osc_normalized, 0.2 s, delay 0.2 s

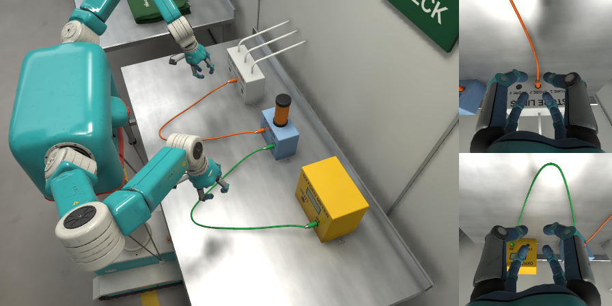R 385 -315 223, 29 4 -96, 56 81 20, 38, tips 0 -25 123, 26 0 123, 0 26 123, -26 0 123. L 450 262 142, 34 3 -94, -72 65 -24, 38, tips 0 26 123, 26 0 123, 0 -26 123, -26 0 123. Base. Camera 327 -851 1107, 11 58 -80, 98 -20 -1

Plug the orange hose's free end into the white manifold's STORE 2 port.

[0.000, 0.000, 0.000, 0.000, 0.000, 0.000, 0.40, 0.000, 0.000, 0.000, 0.000, 0.000, 0.000, 0.000, 0.000, 0.000, 0.000, 0.000, 0.000, 0.000, 0.000, 0.000, 0.000, 0.000, 0.000, 0.39, 0.000, 0.000, 0.000, 0.000, 0.000, 0.000, 0.000, 0.000, 0.000, 0.000, 0.000, 0.000, 0.000, 0.000, 0.000]
